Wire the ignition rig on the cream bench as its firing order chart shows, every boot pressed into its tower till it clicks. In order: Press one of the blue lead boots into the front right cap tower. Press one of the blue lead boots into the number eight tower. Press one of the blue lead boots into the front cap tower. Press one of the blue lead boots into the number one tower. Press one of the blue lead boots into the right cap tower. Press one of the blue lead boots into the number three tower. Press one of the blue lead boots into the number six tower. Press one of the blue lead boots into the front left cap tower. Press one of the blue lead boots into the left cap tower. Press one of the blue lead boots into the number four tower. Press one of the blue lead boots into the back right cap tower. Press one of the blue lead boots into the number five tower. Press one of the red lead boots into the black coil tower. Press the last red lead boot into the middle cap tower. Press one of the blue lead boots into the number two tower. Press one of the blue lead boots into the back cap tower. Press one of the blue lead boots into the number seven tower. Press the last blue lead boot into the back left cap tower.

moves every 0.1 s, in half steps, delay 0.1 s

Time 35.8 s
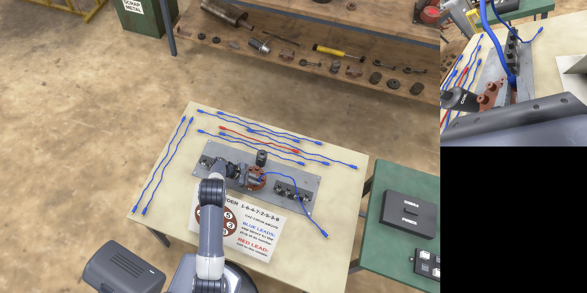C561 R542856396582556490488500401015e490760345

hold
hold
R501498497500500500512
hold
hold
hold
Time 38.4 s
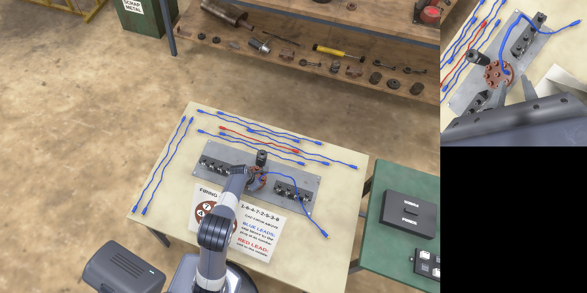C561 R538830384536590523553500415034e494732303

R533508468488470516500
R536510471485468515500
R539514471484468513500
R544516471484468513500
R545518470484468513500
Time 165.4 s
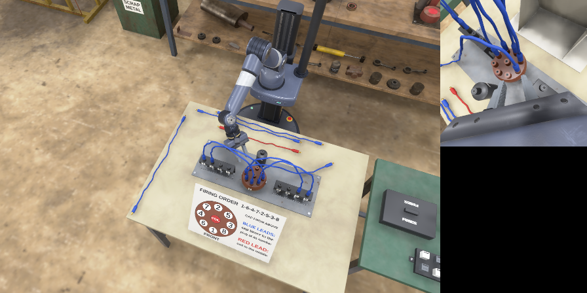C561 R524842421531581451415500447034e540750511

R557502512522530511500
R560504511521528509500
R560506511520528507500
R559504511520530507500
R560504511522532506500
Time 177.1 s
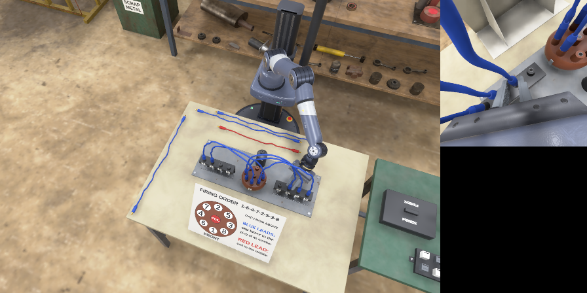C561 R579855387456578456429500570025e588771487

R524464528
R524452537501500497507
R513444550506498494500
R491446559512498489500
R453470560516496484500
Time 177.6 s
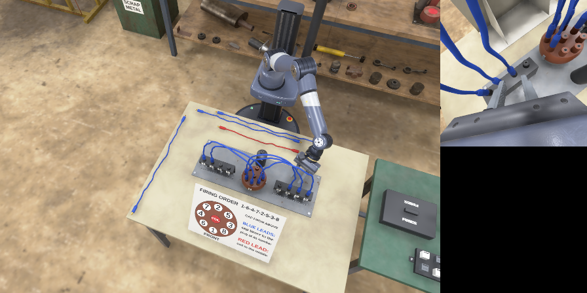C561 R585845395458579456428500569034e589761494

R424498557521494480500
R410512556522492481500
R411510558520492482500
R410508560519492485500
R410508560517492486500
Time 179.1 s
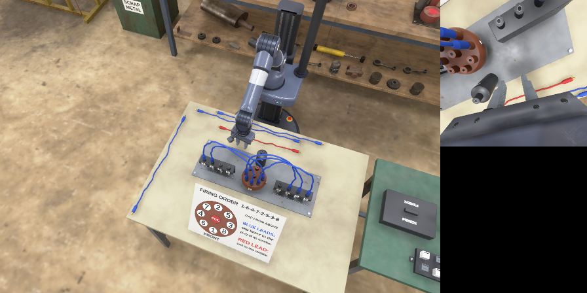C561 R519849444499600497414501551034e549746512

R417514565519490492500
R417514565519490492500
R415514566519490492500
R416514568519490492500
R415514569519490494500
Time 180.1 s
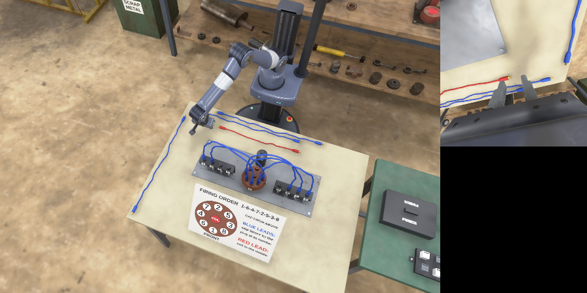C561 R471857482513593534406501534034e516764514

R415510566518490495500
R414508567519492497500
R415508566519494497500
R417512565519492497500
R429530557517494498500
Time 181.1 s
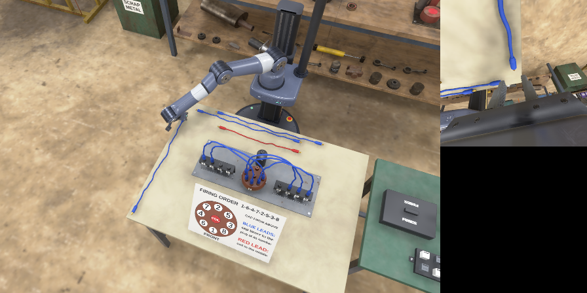C561 R438871508514581557403501524034e496793517

hold
hold
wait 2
R502498499
hold
R503498501
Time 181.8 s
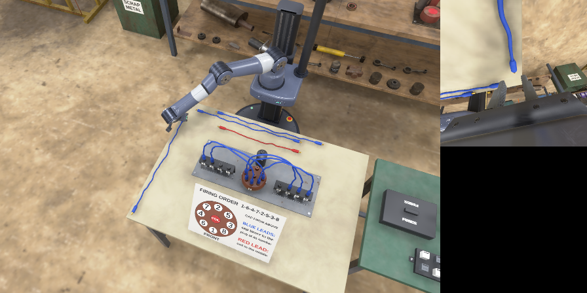C561 R438872508514581557403500524034e496793517

hold
R503498501
hold
R500510504
R496534514
R496544518
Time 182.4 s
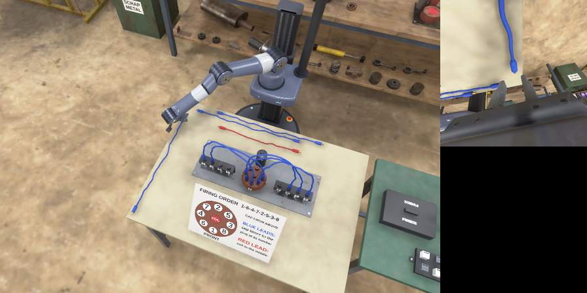C561 R438873508514581557403500524034e496794516

R500538516
R502526512
R503522510
R502518508
R502512504
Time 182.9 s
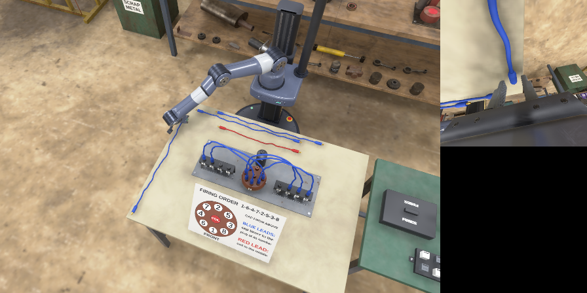C561 R437882511514581557403500524034e494798517

R503506501
hold
R503500501500500500466
hold
hold
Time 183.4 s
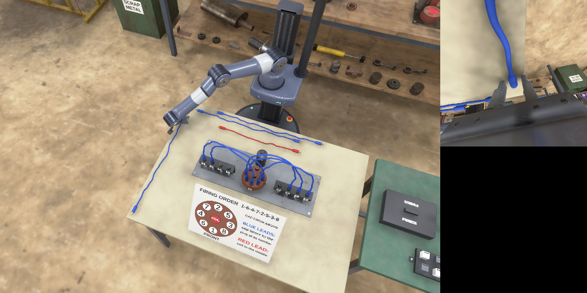C561 R437884512514581557403500524030e494799517

hold
R503500501500500500500
hold
hold
hold
R504480503
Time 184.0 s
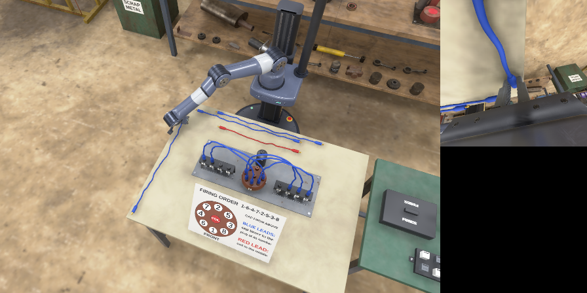C561 R437884512514581557403500524015e494799517

R509458504496500500500
R521432509488498502500
R536422517480498504500
R550416521472498506500
R559420525467496506500
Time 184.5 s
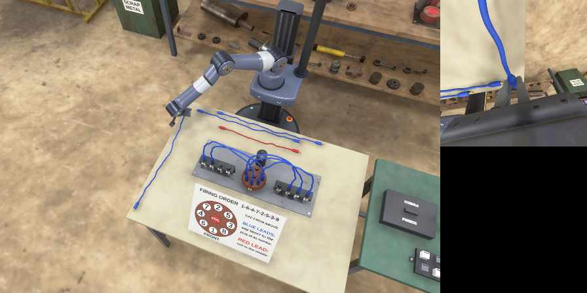C561 R443870514511587548402500522015e499781521

R563420527464496506500
R565422528464496506500
R563424527466496505500
R564422526466496505500
R563422525464496506500
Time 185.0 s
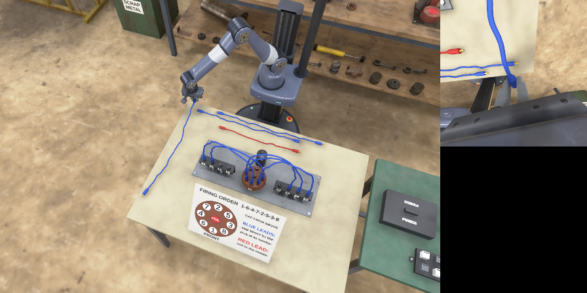C561 R459849521503598518402500518015e519747538

R565420524463494504500
R565424524465494503500
R566426521463494504500
R570426519462492502500
R570426516462492502500
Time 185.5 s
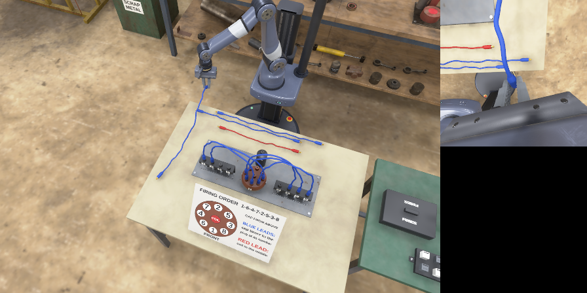C561 R477829527497599484401499513015e546730555

R571428514464490501500
R575432509464488501500
R580438500466486500500
R582446487466486500500
R582462462469486497500
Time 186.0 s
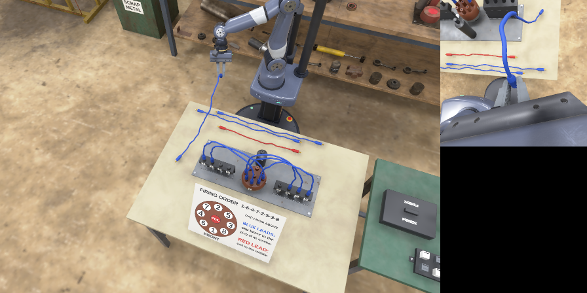C561 R500809528499587451400499501015e579727564

R580478438470484496500
R572496420476486497500
R561510410481490499500
R551518404485492497500
R542524405489494497500
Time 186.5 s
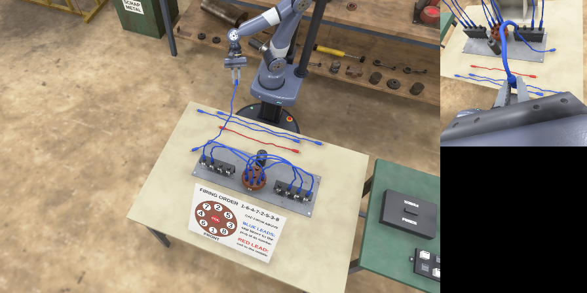C561 R517808509505576435400499491015e587728567

R537528405492496498500
R536532403492496498500
R533534402492496498500
R532534400493496499500
R532534403493496499500
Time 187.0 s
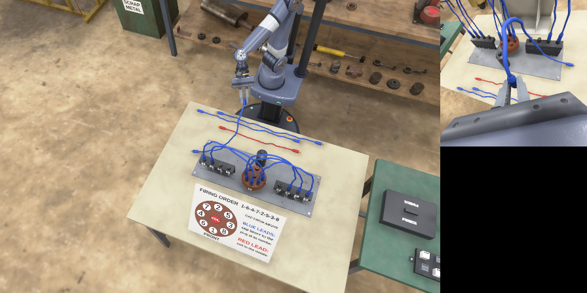C561 R527816483509571430401500487015e577727568

R532534403493496499500
R532534400493498499500
R532534403493498499500
R533536405495498498500
R531536406495498498500
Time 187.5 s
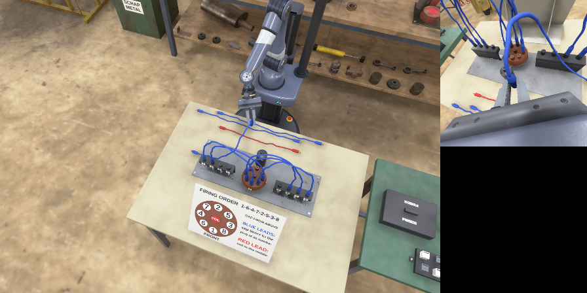C561 R535825457511566426401500485015e563728553

R529534407495498498500
R528534410495500498500
R527536411495502498500
R527538411493502499500
R527538411
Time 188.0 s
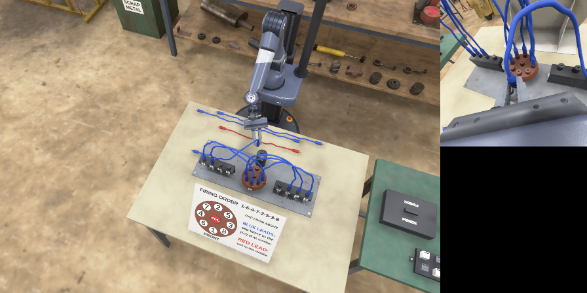C561 R542835433512563423401500485015e557734531

R527538411496502500500
R523542421496502500500
R519542435
R512536455497500499500
R508528473
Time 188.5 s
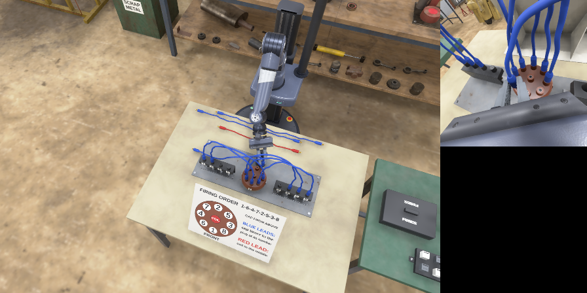C561 R548846411511560421401500487015e556746509

R503514489
R501504497
hold
hold
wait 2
R497498504
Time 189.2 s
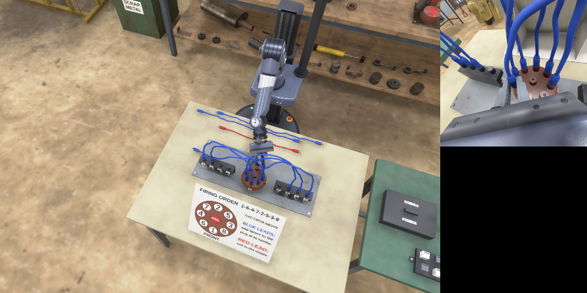C561 R548848409511559420401500486015e555748507

hold
hold
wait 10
R498508501
R499516498
R499516498
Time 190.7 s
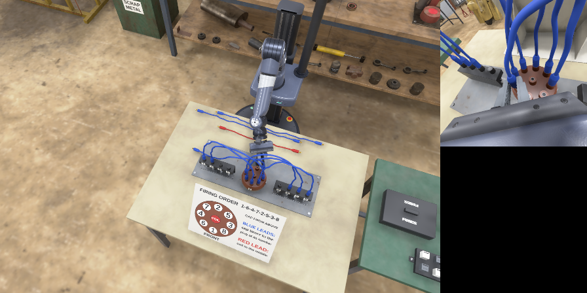C561 R548849409511560420401500486015e555748507

R500512500
R499512503
R499510503
R499508503
hold
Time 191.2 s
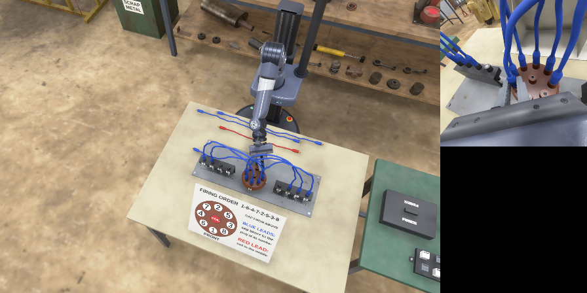C561 R548853409511559420401500486015e554750504

hold
R499502503
R499504503
R499512503
R499522503
R499526503
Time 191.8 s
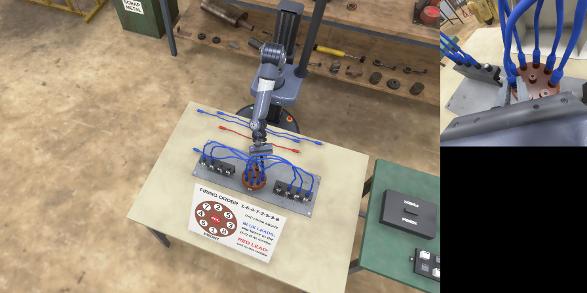C561 R548854409511559420401500486015e554751504

R499530503
R499528503
hold
R499514503
R499506503
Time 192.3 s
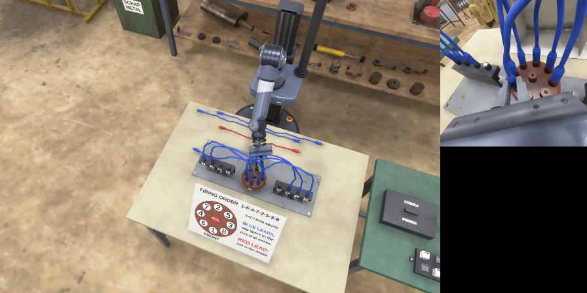C561 R548855409511557419401500486015e554752502

R499500503
R499498503
hold
hold
R499498503500500500512
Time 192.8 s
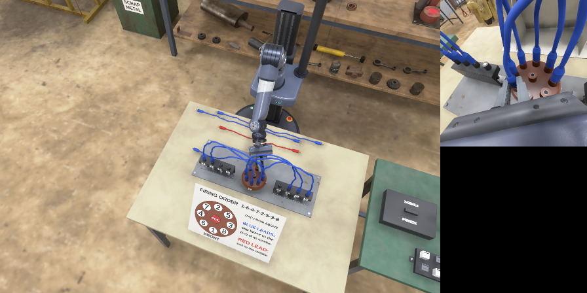C561 R548855409511559420401500486015e554752503

hold
hold
hold
R499494507
R498486517
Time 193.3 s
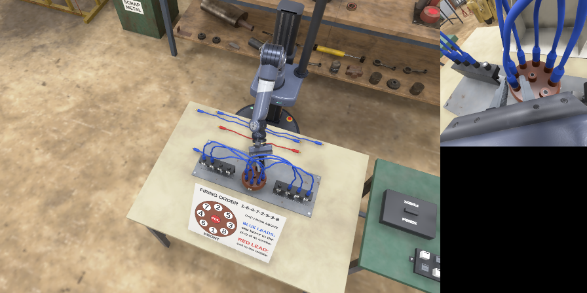C561 R548855409511559420401500486027e554752503

R496472530
R492458541
R487450552502496499507
R479446562504490500500
R469462560505482502500
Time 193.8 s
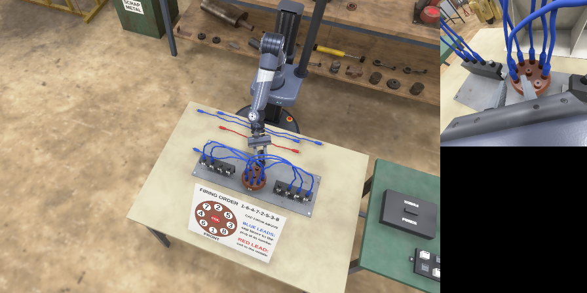C561 R545846419513560421401500484034e554744512

R458490552511472503500
R454516541516470505500
R453522535522472506500
R456520533524474510500
R455518531525478512500
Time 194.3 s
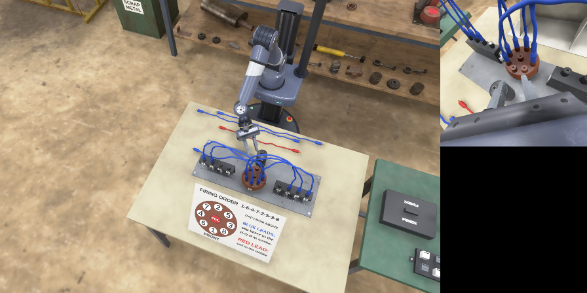C561 R534846431527571435408500461034e547742519

R457516530527480513500
R459516529528480514500
R458514527527480517500
R460514526526480518500
R460514526525482521500
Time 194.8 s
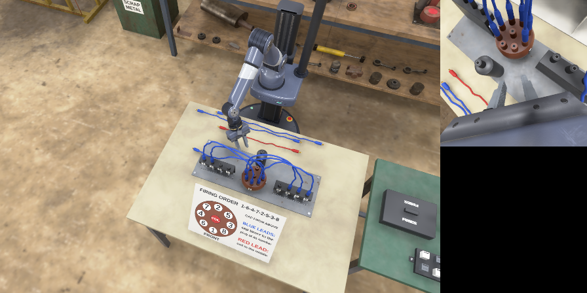C561 R523850439527588460417500444034e542744518

R460514526525482521500
R461514524525482521500
R459514525523482522500
R459514525523480522500
R459512525521480523500
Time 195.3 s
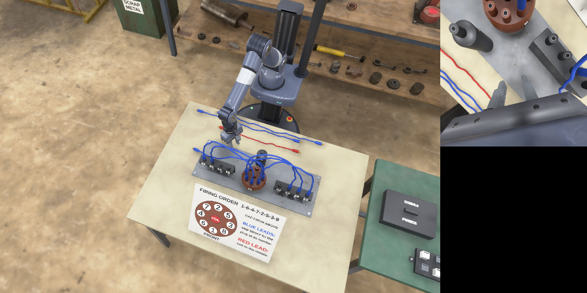C561 R512854446514598486428500431034e540748514

R458512523520480524500
R459512520520480524500
R457510512518480524500
R455506506519480526500
R455502501517480527500
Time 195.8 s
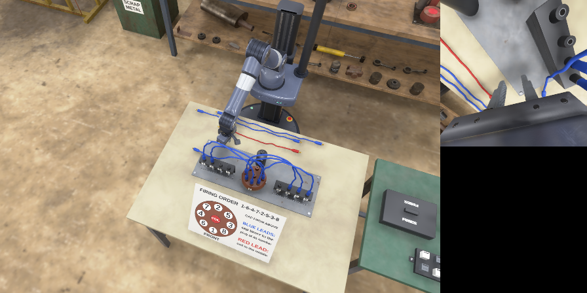C561 R500858451493600505442500418034e539752509

R453500498515482528500
R452502496515484528500
R453504494515482528500
R455516493514482529500
R457530492511484528500
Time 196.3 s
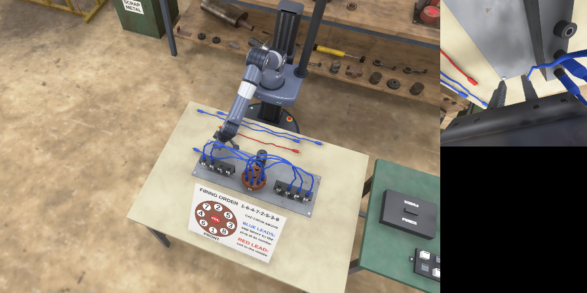C561 R487859449466593517457500410034e539757503

R468542495508488523500
R481546499505494513500
R494536501
R498516501
hold
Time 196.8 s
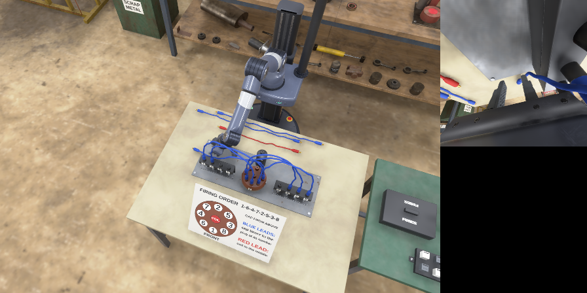C561 R481869448453586519463500407034e538766496

R499498503500498500500
hold
hold
R471508514495510491500
R442518523490520481500
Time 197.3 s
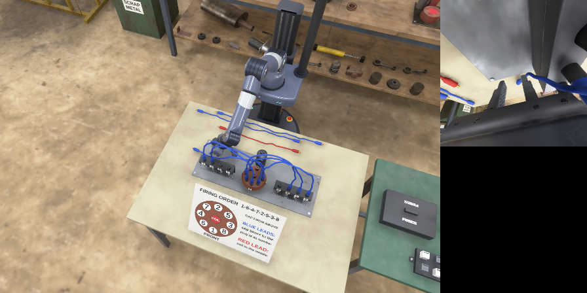C561 R481869448453586519463500407034e538766496

R423524530488526474500
R425524529487524475500
R427528528485524476500
R434532525487522480500
R458532516492514489500
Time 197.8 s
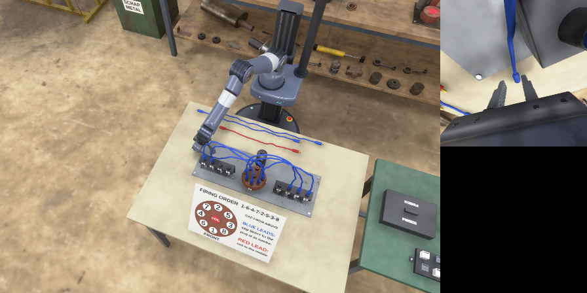C561 R461876456478596516443500418034e521773501

R484528509495506496500
R499520503
R502514499
hold
hold
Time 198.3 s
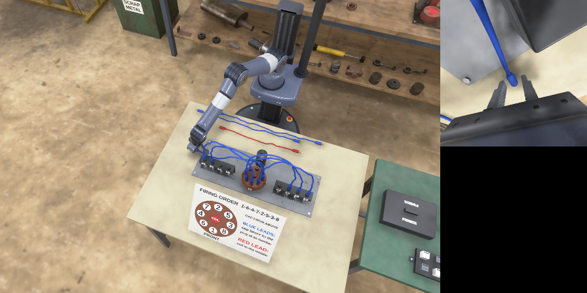C561 R457883457482597514439500420034e515780502

hold
hold
hold
R503498501
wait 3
R503500501
R505504502500500500466
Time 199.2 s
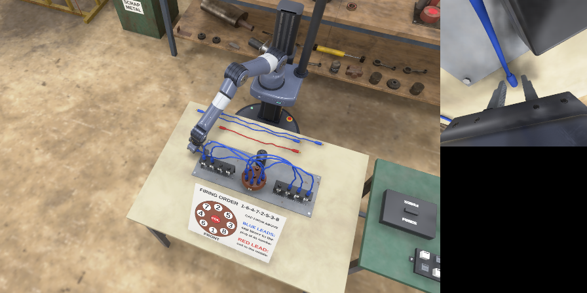C561 R457883456482597514440500420034e515780501

hold
hold
hold
hold
hold
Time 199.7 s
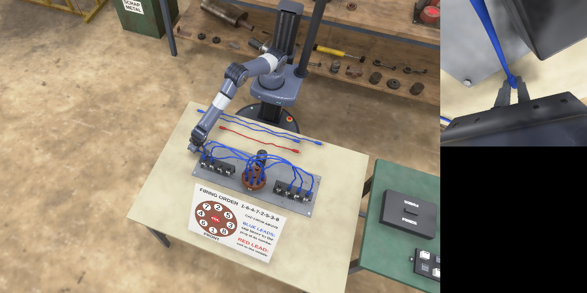C561 R458883456482597514440500420015e516780501

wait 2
R498478505
R494458515499500498500
R491442539494500494500
R489438563492502489500
R488440582490504485500
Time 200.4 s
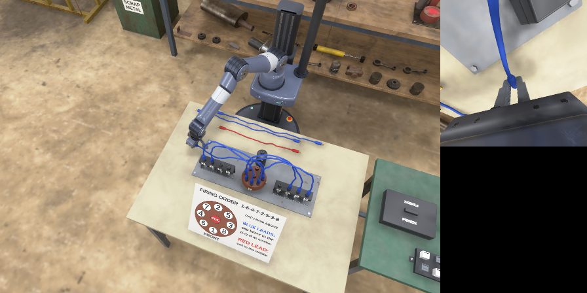C561 R457874462485598511439500420015e516774505

R490448590489506483500
R494448594488506482500
R500448593486506483500
R516446589482508480500
R536444583479510475500
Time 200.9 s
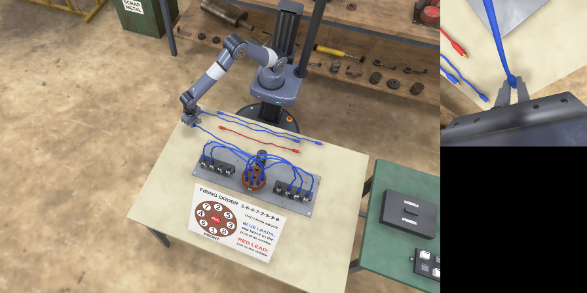C561 R455860486500600499435499424015e514758524

R555446568479512473500
R567448552477514474500
R579452541477514474500
R587456530474514473500
R592458518475514475500
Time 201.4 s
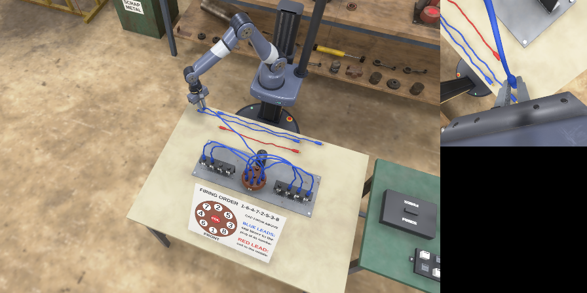C561 R472847501521595476427499432015e522744542

R597460511473516476500
R593462500474518478500
R583464489475522479500
R572468473477526483500
R559472459479528486500
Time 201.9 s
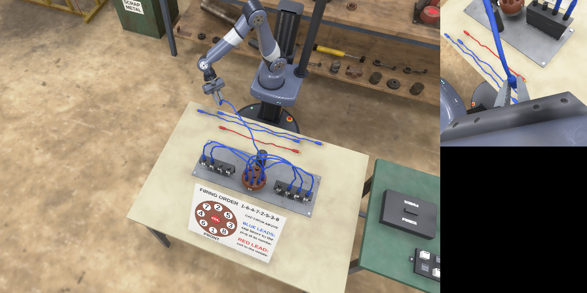C561 R498836500531579447414499449015e539733552

R542476443484530491500
R527480428486534492500
R511486415490536494500
R497490406493538499500
R484494399496538500500
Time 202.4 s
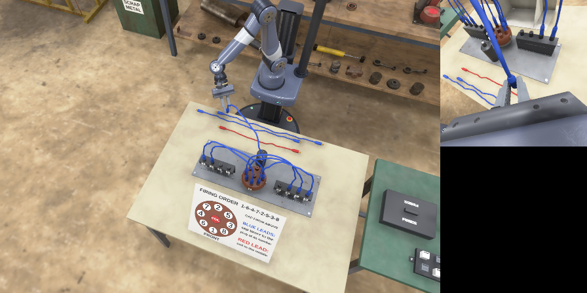C561 R504831482518570431403500475015e546731551

R479496398498538501500
R476500397500538500500
R477502399498540501500
R479504407496538502500
R484506411496538502500
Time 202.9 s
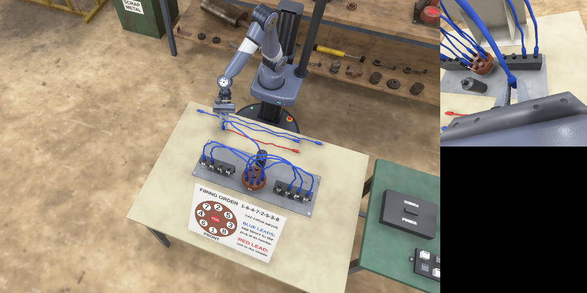C561 R498831455493569428401501511015e547733541

R487510418496538502500
R489514422495540503500
R493518433491538505500
R500520441491536505500
R504522448492536507500
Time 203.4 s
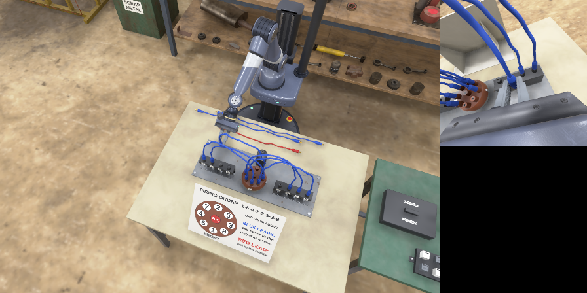C561 R495835435467565432411501545015e547737527

R506526451490536507500
R502532453490534507500
R499536455492528507500
R494534469496518505500
R492528481
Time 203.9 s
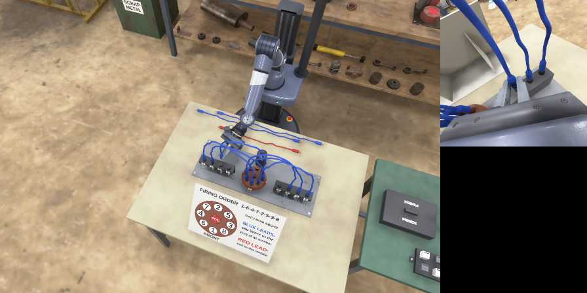C561 R495844422444558441428500569015e549746511

R493514492
R497502499500500500500
hold
hold
hold
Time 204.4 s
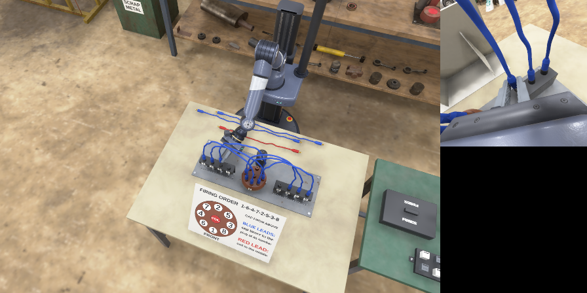C561 R494847420443558442429500570015e548750507

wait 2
R497508499
R495516498
R496518497
R498514501
R501512502
R499510503
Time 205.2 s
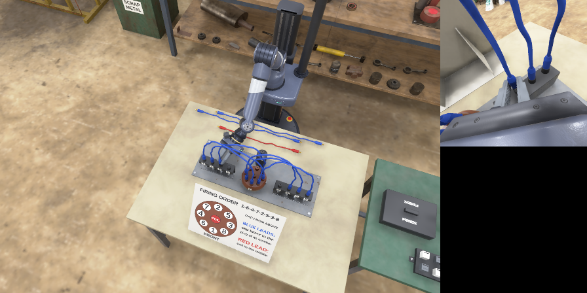C561 R494851419443558442429500570015e547753504

R501508502
hold
hold
R500514500
R501524502
